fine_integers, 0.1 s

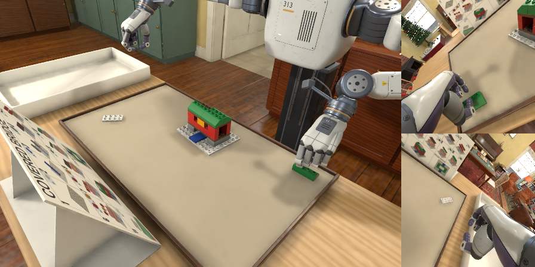R 517 -389 180, 0 0 -100, 100 -8 0, 8, tips 17 30 107, 18 63 108, 6 44 74, -10 41 66, -22 39 59. L 457 270 43, 0 0 -100, -100 0 0, 7, tips 17 -31 106, 18 -63 108, 7 -44 74, -10 -40 66, -21 -39 59. Base. Camera 1034 448 519, -58 -57 -59, -71 70 3
51705,-38946,18048,23068,21291,-54,802,1732,3027,10684,1789,6302,10756,642,4355,7381,-984,4073,6577,-2166,3946,5912,45680,27028,4336,-22211,22210,-82,682,1742,-3147,10637,1798,-6285,10784,665,-4374,7418,-970,-4012,6575,-2145,-3947,5912,0,0,0

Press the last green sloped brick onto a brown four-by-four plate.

51711,-38942,18044,23069,21290,-56,848,1740,3008,10761,1714,6299,10788,640,4321,7353,-989,4062,6524,-2127,3953,5858,45613,27032,3098,-22202,22210,-82,685,1814,-3144,10642,1797,-6293,10780,661,-4392,7362,-973,-4020,6588,-2127,-3945,5914,0,1,1
